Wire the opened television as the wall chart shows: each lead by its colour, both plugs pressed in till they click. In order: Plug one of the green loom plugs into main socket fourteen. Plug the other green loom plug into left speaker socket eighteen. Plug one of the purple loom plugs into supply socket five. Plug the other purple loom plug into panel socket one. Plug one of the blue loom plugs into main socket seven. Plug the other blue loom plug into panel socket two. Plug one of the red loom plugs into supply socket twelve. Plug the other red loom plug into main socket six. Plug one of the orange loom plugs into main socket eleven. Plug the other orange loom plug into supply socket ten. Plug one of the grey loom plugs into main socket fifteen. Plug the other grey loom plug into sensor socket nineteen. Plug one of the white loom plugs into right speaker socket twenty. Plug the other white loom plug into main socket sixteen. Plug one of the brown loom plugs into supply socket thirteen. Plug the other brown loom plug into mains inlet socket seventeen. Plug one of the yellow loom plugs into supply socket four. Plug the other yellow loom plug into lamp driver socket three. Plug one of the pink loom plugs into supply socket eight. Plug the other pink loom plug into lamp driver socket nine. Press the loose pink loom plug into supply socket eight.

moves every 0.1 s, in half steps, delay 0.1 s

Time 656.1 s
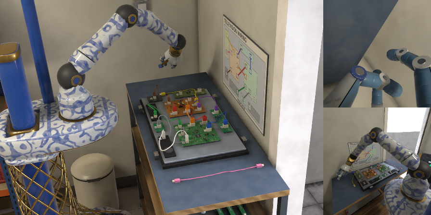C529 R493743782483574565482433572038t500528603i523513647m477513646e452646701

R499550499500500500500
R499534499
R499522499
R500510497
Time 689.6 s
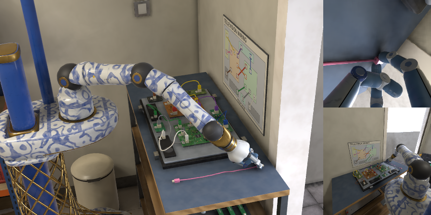C529 R570765593566574513573432513020t500528602i512505649m489505649e469679623

hold
R499490499e503494511
R499476499e502484513
R501466501499500501500e499478507
R500466500e497478506
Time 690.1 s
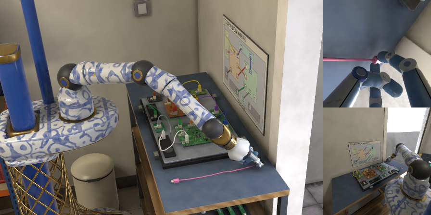C529 R569762593566574513573433513019t500528602i511502648m488502648e469677625

R500480500
hold
hold
hold
R496494499
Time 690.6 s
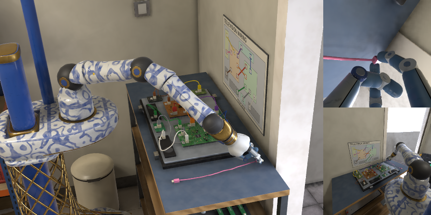C529 R570758593566574513573433513019t500528602i511502648m488502648e469674626

R490488499
R483480498501500501500
R479470497500500503500
R470460494499500504500
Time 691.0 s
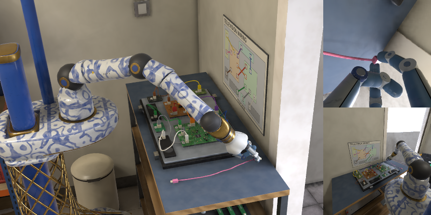C529 R567755592565575513574434513018t500528602i511502648m488502648e468670626

R461452492
R451442491499500504500
R446430491499498507500
R439420490500498508500
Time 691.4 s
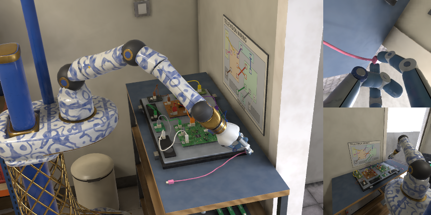C529 R558744591563576512575436513019t500528602i511502648m488502648e463657627

R430410487500500508500
R423404486499500507500
R421400485499500510500e450428528
R420396484499498510500e452436529
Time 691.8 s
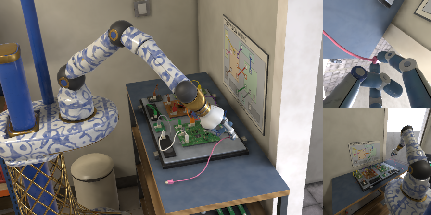C529 R540721587559580511579440514019t500528602i511502648m488502648e450636632

R419396485499498510500
R420398486499500510500
R423400489500500508500
R422406499500502511500
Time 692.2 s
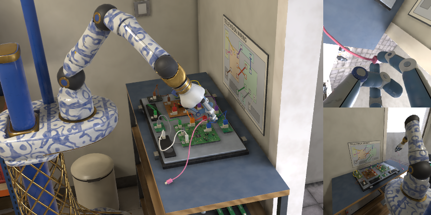C529 R522698584555583510582444515019t500528602i511502648m488502648e437623638

R427414509500504511500
R433424523499508513500
R436434537501510514500
R441444552501514514500
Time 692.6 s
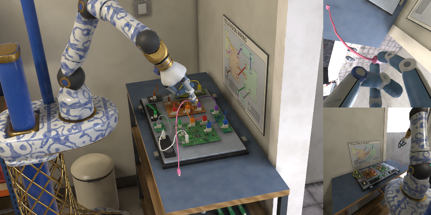C529 R508683588549587507586450512019t500528602i511502648m488502648e427617643

R446452565501516514500
R453462581501520517500
R457472594502522518500
R464484608502524518500
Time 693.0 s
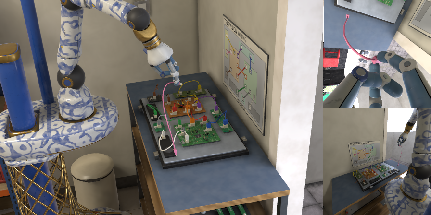C529 R497674603541591501591459500018t500528602i511502648m488501648e410610652

R468492620502528518500
R473494627502530518500
R474496629505530518500
R474498629505530518500
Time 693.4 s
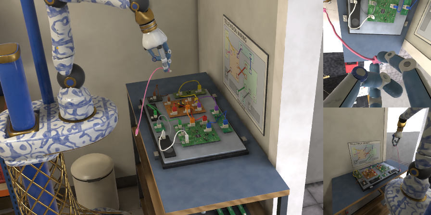C529 R489672630529596496593471480019t500528602i511502648m488501648e394608656

R476500630505530518500
R476500633508530518500
R477500628509530517500
R479498630511530515500
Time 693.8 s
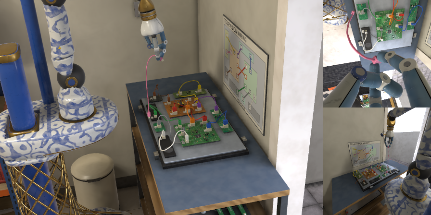C529 R483672658515599494589484458019t500528602i511502648m488501648e391608657

R480498631511530515500
R483500634511530515500
R486502634513530515500
R489502631515532514500
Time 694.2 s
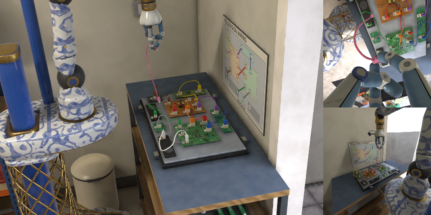C529 R478672687504600499578496438018t500528602i511502648m488501648e397608661

R492502631513530512500
R497506630513530512500
R503510630515530511500
R513514625514528508500
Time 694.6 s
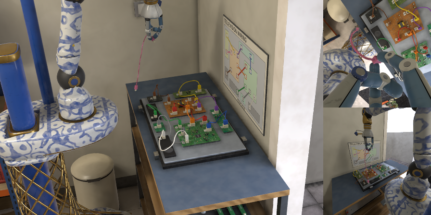C529 R476674719494599509559511420019t500528602i511502648m488501648e411610669

R518518622516526506500
R525522621516526506500
R528526618516526506500
R532530613514524505500
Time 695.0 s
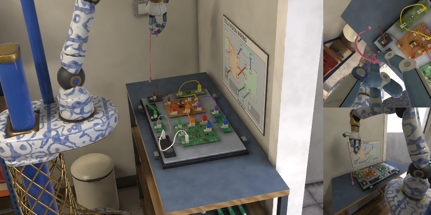C529 R480677742492598519544520412018t500528602i511502648m488501648e421614677

R536532603514522505500
R535530592513520504500
R533528579511516502500
R528526567510514501500
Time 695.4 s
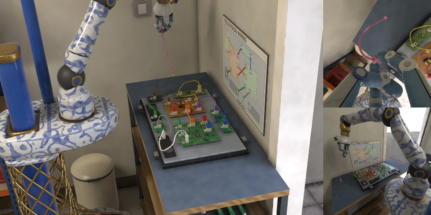C529 R487684764491596528529529409019t500528602i511502648m488501648e432623689

R527524557507514501500
R522518544507510501500
R516514536507508501500
R511510524
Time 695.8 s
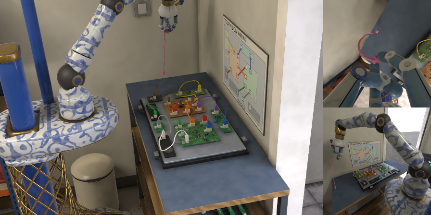C529 R492689776492594534520534408018t500528602i511502648m488501648e440633698

R508506515
R505502507503502500500
hold
hold
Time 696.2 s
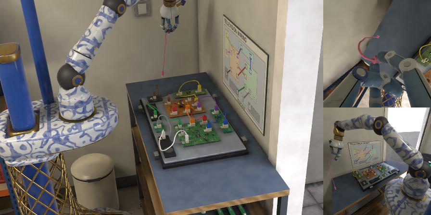C529 R493690778493593535518536408018t500528602i511502648m488501648e440634699

hold
hold
hold
R500504494
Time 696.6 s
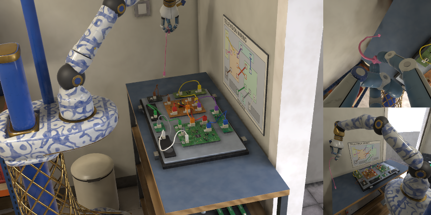C529 R493690778493593535518536408019t500528602i511502648m488501648e440634699

R501510487
R505518474
R507528460503500500500
R510536442509500502500
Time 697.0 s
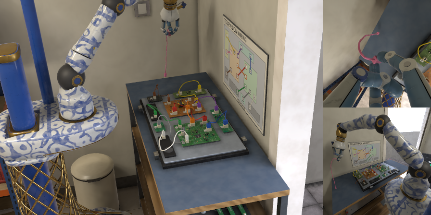C529 R494693774493593535518536409018t500528602i511502648m488501648e440632696

R515540421511500502500
R519544406517500502500
R520548396521500503500
R521552392524500506500
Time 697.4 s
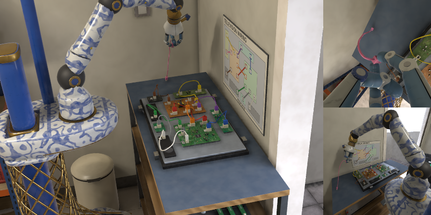C529 R498704753491588547517548414019t500528602i511502648m488501648e440625680

R521558392526500507500
R520566396527498506500
R518574403527498506500
R516582414524500506500
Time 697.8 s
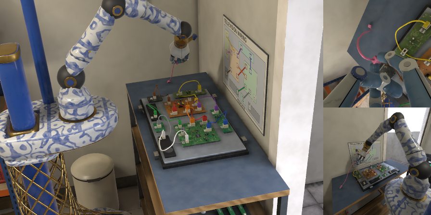C529 R503718731487576564515565426018t500528602i511502648m488501648e447627664

R515584427520500505500
R512578443514500502500
R508570456509500502500
R504556469504500501500
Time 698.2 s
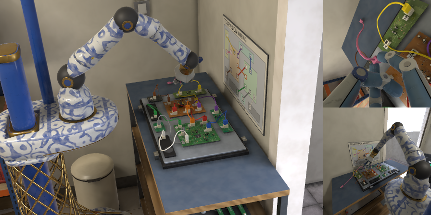C529 R505735718485567573513574434018t500528602i511502648m488501648e458638654

R503542481
R502526489
R500514494
R500506497
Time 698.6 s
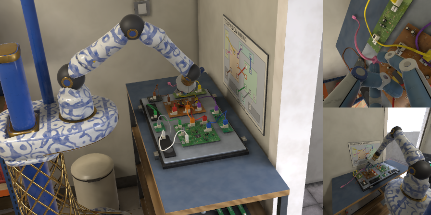C529 R506742715486567573513575435019t500528602i511502648m488501648e461642652

hold
hold
hold
R507500504500498500500
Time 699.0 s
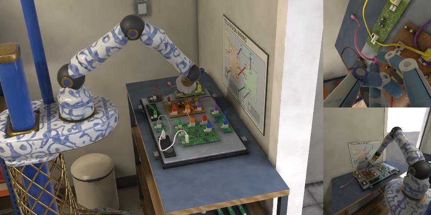C529 R506742715486567573513575435018t500528602i511502648m488501648e461642651

R516500506501494499500
R530500511501490496500
R539500517500488494500
R535506518501490496500
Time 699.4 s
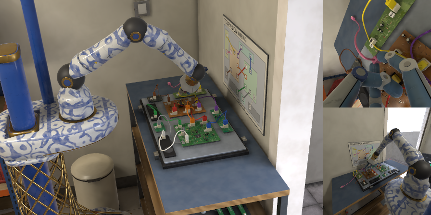C529 R511742717483567573518575436019t500528602i511502648m488501648e463645653

R526514516501494499500
R515520511501496499500
R506522505
R501518501
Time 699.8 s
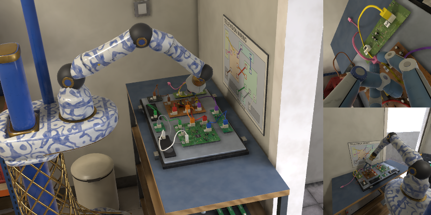C529 R516746720480566572522575437019t500528602i511502648m488501648e468652656

R500510500
hold
hold
R501502499
hold
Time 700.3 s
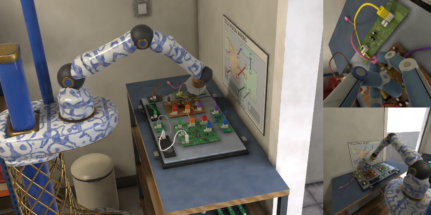C529 R516748720480566572522575437018t500528603i511502648m488501648e468654656

hold
hold
R498500496
R497502492
R495502490
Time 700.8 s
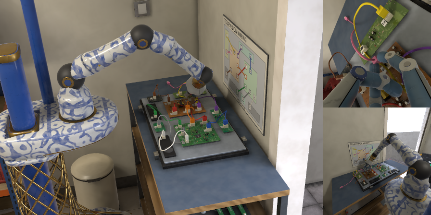C529 R516748719481566572522575437018t500528602i511502648m488501648e468654655

R494500489
R495498490
R497500492
R497502494
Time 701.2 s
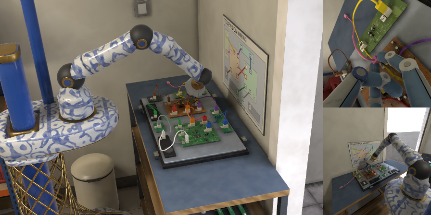C529 R515748717481566572522575437018t500528602i511502648m488501648e468653654

R497504497
R499506501
R499506501
R499506501
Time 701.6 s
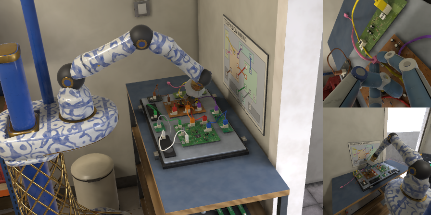C529 R514749717481566572522575437018t500528602i511502648m488501648e468653654

hold
hold
R500504503491500498500
R500502503484502496500
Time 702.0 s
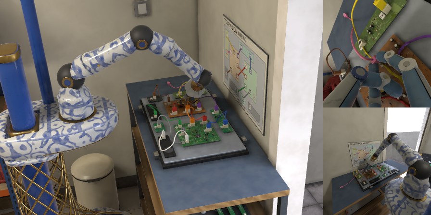C529 R514750717481567572522574437018t500528602i511500647m488499648e468653655

R499500504474502495500
R497500506466502493500
R497500506460504490500
R497502506457504488500
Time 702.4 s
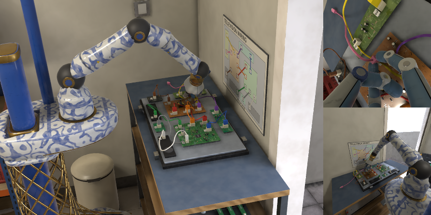C529 R514750717484579560524562425018t500528602i511500647m488499648e465647662

R497504506456502489500
R496502507456502489500
R498504509456504489500
R499506507457504491500
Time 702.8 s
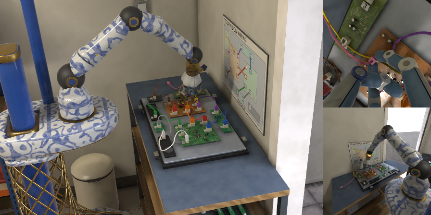C529 R514750717493594533526533409018t500528602i511499647m489498647e458640677

R497506506460504490500
R497506506463502490500
R497506506471502493500
R499506504483502495500
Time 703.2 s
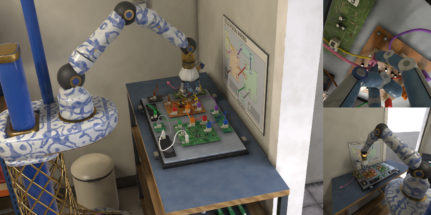C529 R513751718500600505525504403018t500528602i511499647m489498647e451640693

R500506500497500500500
R500506497506500503500
R500506497507500501500
hold
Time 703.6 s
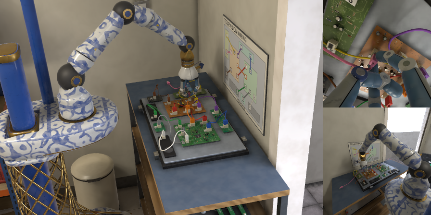C529 R513751718501600501524501403018t500528602i511499647m489498647e450641695

hold
Rt500496509
Rt500489521
Rt500490517
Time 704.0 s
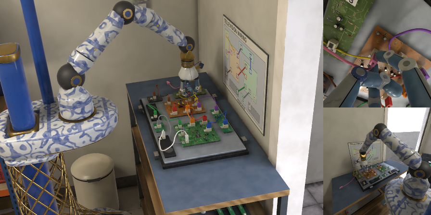C529 R513751718501600502524502403018t500528604i511499647m489498647e450640695

hold
Rt500497503
hold
Rt500499502
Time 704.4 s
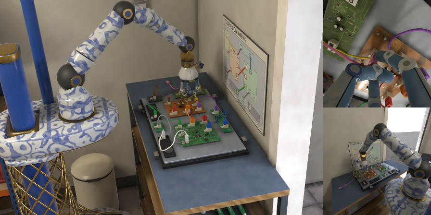C529 R513751718501600502524502403011t500518621i511499647m489498647e450640695

hold
hold
R501506499503496508500
R504508498506492514500
R504512498506498511500
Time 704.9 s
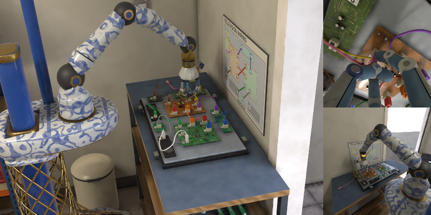C529 R514751718497600504526505404011t500518622i511499647m489498647e451641694

R501514499503504508500
hold
R501514499499500504500
R500516500499494504500
